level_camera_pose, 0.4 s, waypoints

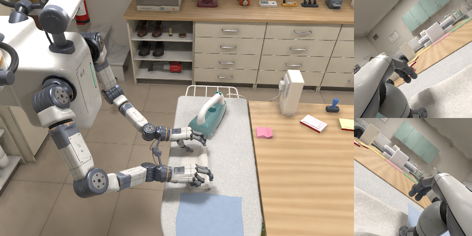R 83 952 715, 68 73 -1, 73 -68 -1, 56, tips 14 11 124, 24 82 125, 6 83 125, -10 40 66, -21 39 60. L 71 953 900, 66 75 -1, -75 66 -2, 56, tips 14 -12 124, 24 -82 126, 6 -82 125, -10 -40 66, -21 -39 59. Camera 1875, -1 66 75, 100 2 0
R521738429568573499573432499056t500500500i500500500m500500500r500500500l500500500 L518738475566575499425566498056t500500500i500500500m500500500r500500500l500500500

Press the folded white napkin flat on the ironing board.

R521739429568574499573432499056r500500499l500500499 L518739475566575499425566499055
